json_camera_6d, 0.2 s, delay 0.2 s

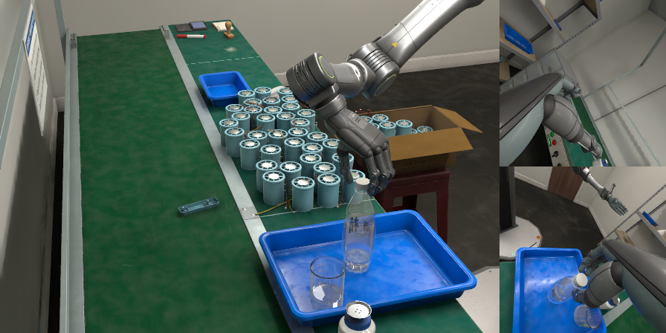R 234 28 1316, 2 87 49, 90 20 -39, 39, tips 18 27 148, 25 84 149, 5 83 149, -15 85 145, -33 87 130. L 850 185 907, -99 -14 10, 16 -50 85, 114, tips 18 13 147, 25 -124 148, 5 -124 149, -15 -125 145, -33 -123 122. Camera 894, -2 -88 -48
{"right": {"position": [0.234, 0.028, 1.316], "rotation": [0.439, -0.446, 0.780, 0.898, 0.197, -0.393], "gripper": 0.039, "thumb": [0.018, 0.027, 0.148], "index": [0.025, 0.084, 0.149], "middle": [0.005, 0.083, 0.149], "ring": [-0.015, 0.085, 0.145], "little": [-0.033, 0.087, 0.130]}, "left": {"position": [0.850, 0.185, 0.907], "rotation": [0.065, -0.858, -0.509, 0.158, -0.495, 0.854], "gripper": 0.114, "thumb": [0.018, 0.013, 0.147], "index": [0.025, -0.124, 0.148], "middle": [0.005, -0.124, 0.149], "ring": [-0.015, -0.125, 0.145], "little": [-0.033, -0.123, 0.122]}}

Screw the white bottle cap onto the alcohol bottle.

{"right": {"position": [0.236, 0.028, 1.315], "rotation": [0.439, -0.445, 0.780, 0.898, 0.197, -0.393], "gripper": 0.025, "thumb": [0.018, 0.034, 0.148], "index": [0.025, 0.078, 0.149], "middle": [0.005, 0.074, 0.149], "ring": [-0.015, 0.077, 0.145], "little": [-0.033, 0.079, 0.130]}, "left": {"position": [0.850, 0.185, 0.907], "rotation": [0.065, -0.859, -0.508, 0.158, -0.494, 0.855], "gripper": 0.114, "thumb": [0.018, 0.013, 0.147], "index": [0.025, -0.124, 0.148], "middle": [0.005, -0.124, 0.149], "ring": [-0.015, -0.125, 0.145], "little": [-0.033, -0.123, 0.122]}}
